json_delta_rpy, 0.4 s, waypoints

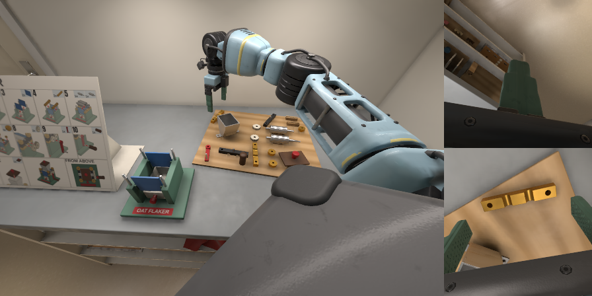R 649 -437 83, 0 0 -100, 36 -93 0, 110. L 374 362 248, 0 0 -100, 26 97 0, 0. Base. Head -42 44. Camera 191 -55 386, 54 -48 -69, -67 -75 0

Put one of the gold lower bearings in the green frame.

{"right": {"position": {"x": 0.7, "y": 0.5, "z": -60.1}}, "base": {"forward": 0.1, "left": 0.3, "turn_left": 0.0}}
